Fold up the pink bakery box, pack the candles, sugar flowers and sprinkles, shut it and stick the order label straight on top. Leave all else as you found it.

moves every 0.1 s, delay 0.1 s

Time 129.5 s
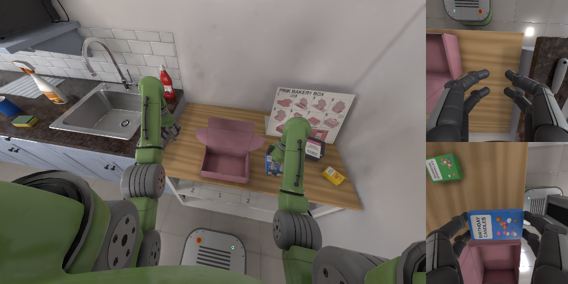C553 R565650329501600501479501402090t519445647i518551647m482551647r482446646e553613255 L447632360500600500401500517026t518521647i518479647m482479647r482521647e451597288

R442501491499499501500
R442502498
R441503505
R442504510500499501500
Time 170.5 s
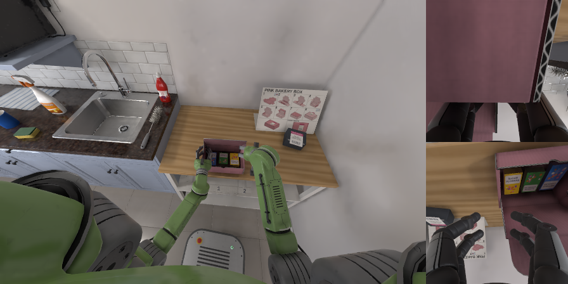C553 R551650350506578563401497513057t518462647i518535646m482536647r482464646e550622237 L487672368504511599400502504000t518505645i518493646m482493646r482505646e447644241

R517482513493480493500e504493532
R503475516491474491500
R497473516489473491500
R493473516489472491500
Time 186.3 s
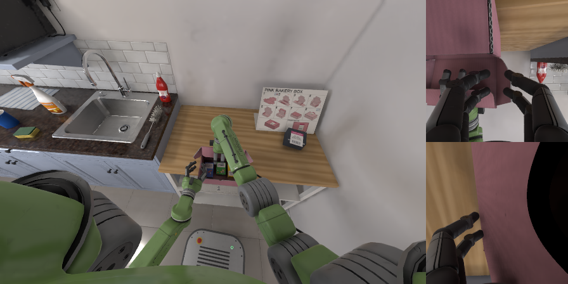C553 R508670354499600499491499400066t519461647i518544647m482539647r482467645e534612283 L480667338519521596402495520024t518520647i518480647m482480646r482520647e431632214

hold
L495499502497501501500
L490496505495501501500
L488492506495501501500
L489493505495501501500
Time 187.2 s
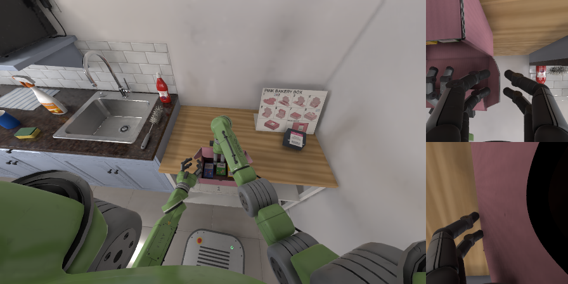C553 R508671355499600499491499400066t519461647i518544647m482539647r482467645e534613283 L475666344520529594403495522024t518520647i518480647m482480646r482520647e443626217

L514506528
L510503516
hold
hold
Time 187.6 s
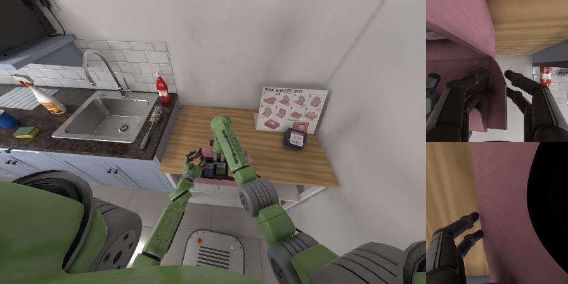C553 R508670354499600499491499400066t519461647i518544647m482539647r482467645e534612282 L479667353520529594403495522024t518520647i518480647m482480646r482520647e444630223

hold
hold
L502500498t500499500i500501500m500501500r500499500
L503501497t500495500i500505500m500505500r500495500
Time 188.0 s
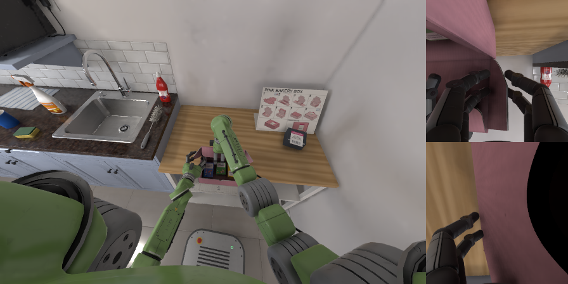C553 R508670354499600499491499400066t519461647i518544647m482539647r482467645e534612283 L479667353520529594403495522024t518520647i518480647m482480646r482520647e444630223

L505501496
L507501496t500501500i500505500m500505500r500495500
L509501497t500502500i500505500m500505500r500495500
L510501497i500505500m500505500r500495500
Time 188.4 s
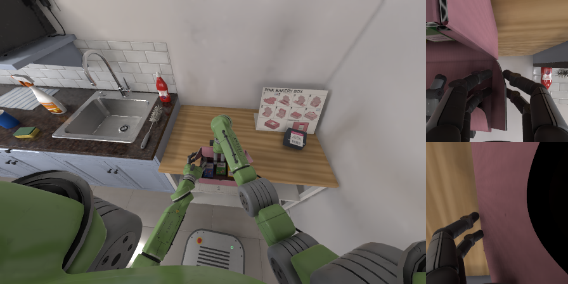C553 R508670354499600499491499400066t519461647i518544647m482539647r482467645e534612283 L481668352520529594403495522017t518518647i518485647m482485647r482515647e442632223

L509501498499495498500i500505500m500505500r500495500
L507500499499490496500i500506500m500505500r500499500
L506499500500489496500i500506500m500505500r500499499
R501504498 L505499500500492497500i500506500m500505500
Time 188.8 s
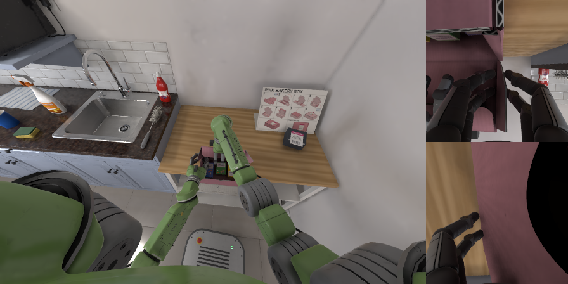C553 R508670354499600499491499400066t519461647i518544647m482539647r482467645e534612283 L484668351513529595401499514012t518519647i518491647m482491647r482514648e438636227

R501501498499500500500 L503499500500496499500t500493498i500508496m500508497r500489496
R501498500500500500500 L502499501t500480491i500525484m500524485r500470485
R502497510 L503499510500499500500t500469483i500536470m500537471r500457471
R503498520 L504499520t500470482i500536468m500539466r500455465
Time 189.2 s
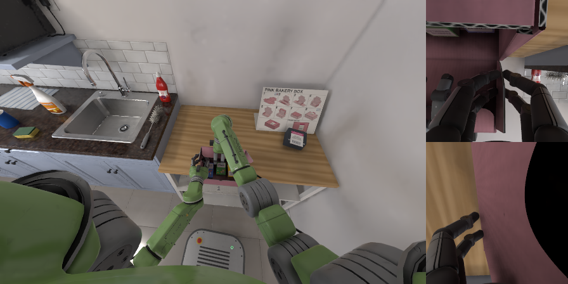C553 R508669356499600499491499400066t519461647i518544647m482539647r482469645e534611284 L485668352507529595400500508000t518513645i518500643m482497644r482510646e438637229

R504499526t500501500m500498500r500503500 L504500526t500472483i500535471m500538467r500456466
R504500527r500501500 L504500527
R504500527m500497500 L504501527m500538468
R503500527 L504501526
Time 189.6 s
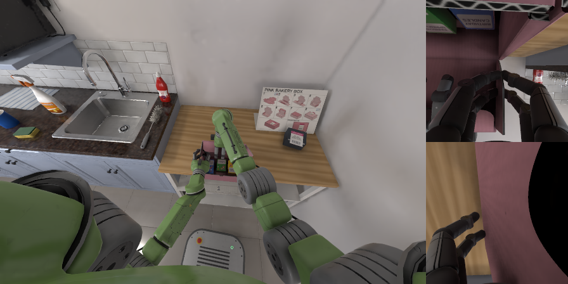C553 R509669365499600498491498400066t519462647i518544647m482538647r482470645e532606294 L486668362507529595400500507000t518512644i518501642m482497644r482509646e445639236

R503500526i500499500 L504501525
R503500524500499500500 L504500524500499500500
R502500515 L503500515
hold
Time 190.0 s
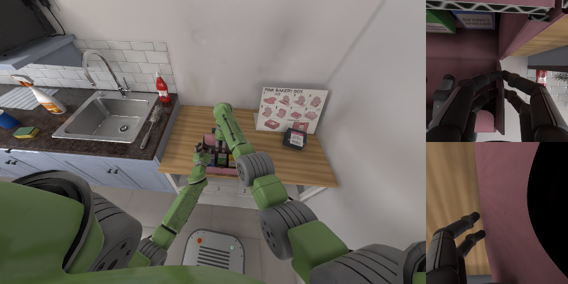C553 R510669376498600498492498400065t519462647i518543647m482537647r482470645e532599303 L487668373506529595400500506000t518512644i518500642m482497644r482509646e450641244

R500500499
hold
R500500498
hold
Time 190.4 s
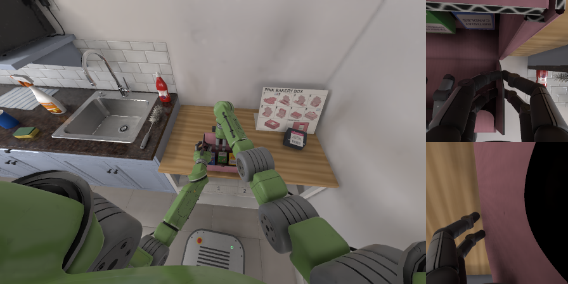C553 R510669377498600499492499400065t519462647i518543647m482537647r482470645e532599303 L487668373506529595400500506000t518512644i518500642m482497644r482509646e450641244

R500489496499500499500
R500475491497500499500 Lt500473484i500534473r500456465
R500464488496500499500
R500461488496501500500
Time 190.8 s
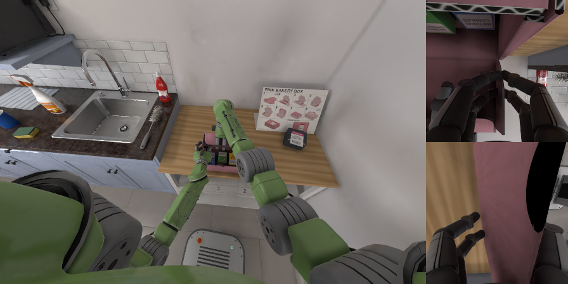C553 R510663374499600497492497400065t519462647i518543647m482538647r482468645e531596301 L487668373506529595400500506000t518512644i518500642m482497644r482509646e450640244

R500461488496501500500
R500462489496500500500
R501464492t500501499m500493500r500509498
R503466494t500504499m500491500
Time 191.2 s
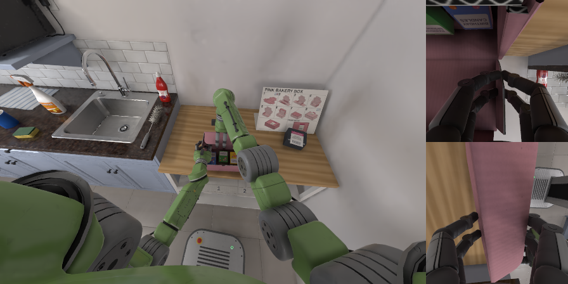C553 R510649370499600493492493401068t519460647i518544647m482544647r482463646e531589300 L487667373506530595400501507000t518512644i518500642m482497644r482509646e450640244

R505470497t500505498e502487502 Le500500500
R508473500
R507482501t500498501
Rt500497501
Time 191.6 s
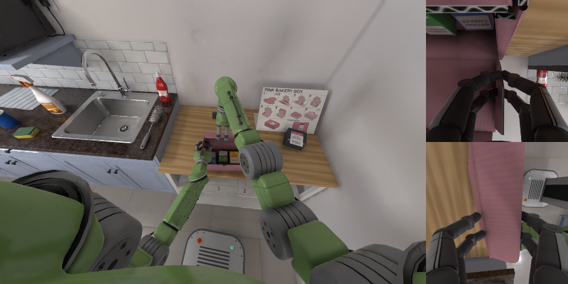C553 R512637369499600492491492401062t519465645i518543647m482537647r482472644e532585300 L487668373506529595400500507000t518513644i518501642m482497644r482509646e450640244

hold
Rm500498500
R502499499t500501500m500500499r500497502
R516499497505508502500t500507500i500493499r500503502
R537499493511520506500t500512500i500488500r500507502
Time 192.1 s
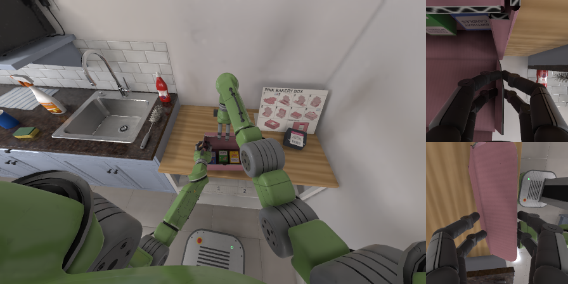C553 R513636369499600492491492401064t519463646i518543647m482537647r482471645e534586299 L487668373506529595400500507000t518513644i518501642m482497644r482509645e450640244

R551500489514527508500t500512500i500488500r500504501
R556499488516528509500t500511500i500488500r500504500
R555499489516528509500t500505500i500488500m500499500r500503500 Li500533474m500539466r500457464
R553500489516528508500t500501500i500497500m500496500
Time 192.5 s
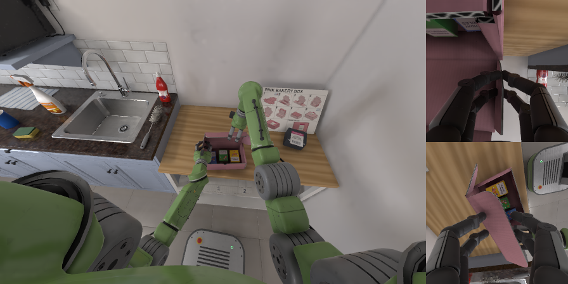C553 R533636367489598516455510411037t518476647i518529647m482539647r482476646e547600281 L487668373506529595400500507000t518513644i518501643m482497644r482509645e449640244

R550504490515529508500t500515494i500480493m500472494r500522491e519532461 L499500500m500539468e500499501
R546506491515529509500t500527487i500465482m500455484r500538480
R540511491517527510500t500530483i500459475m500452477r500541473
R533518491519524512500t500488505i500511506m500509504r500483507
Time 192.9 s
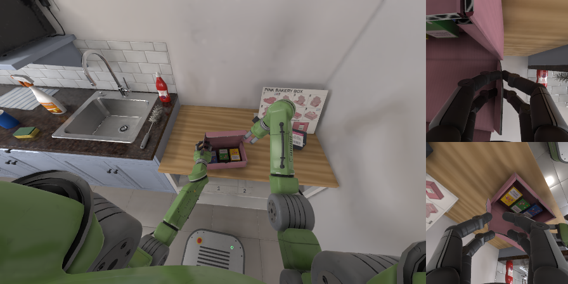C553 R553637364489590543421518441000t518494639i518505638m482512640r482501636e553613264 L487668373506529595400500507000t518513644i518500643m482496644r482508645e449640244

R525524491520522513500m500510507
R521527492521522514500t500486507
R518528492522522514500r500489504
R516529493522521514500
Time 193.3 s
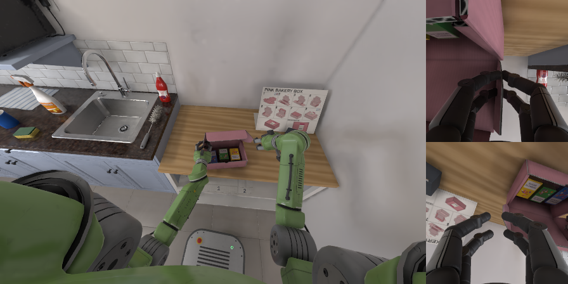C553 R564647362491571570404513475023t518480646i518519646m482521646r482481646e552625243 L487668373506529595400500506000t518513644i518500643m482496644r482508645e449640245

R509528494521514511500
R500526496520504507500
R489523499518490501500
R481520501517480495500
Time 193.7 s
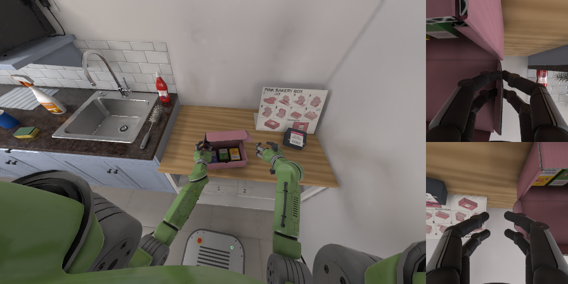C553 R567657360493547588401504490026t518479647i518521647m482521647r482479647e549633231 L487668373506529595400500506000t518513644i518500643m482496644r482508645e449640245

R480513501513480494500
R483506499507486497500
R485501497502490499500
R486500496500493500500
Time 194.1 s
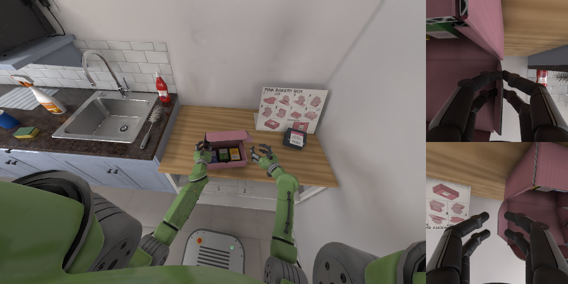C553 R559662360474535590406512468026t518479647i518521647m482521647r482479647e549637231 L487668373506529595400500506000t518513644i518500643m482496644r482508645e449640245

R491499497500495500500
Lt501473485i499533475m500539467
R499499500
R499500499
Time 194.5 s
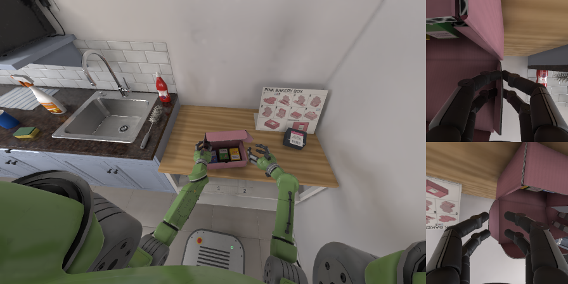C553 R556662360469535588408512463026t518479647i518521647m482521647r482479647e549637232 L487668373506529595400500506000t519513644i518500643m482496644r482508645e449640245

R499500500
R502501507500494499500
R505501519501486497500
R507501526502482496500
